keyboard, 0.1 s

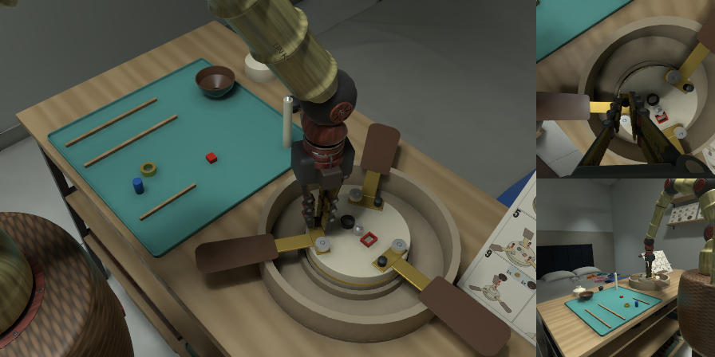R 80 762 596, 0 100 0, 96 0 27, 13. Base. Camera 868, -1 74 67, 100 1 0

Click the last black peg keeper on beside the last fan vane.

> f1 x13
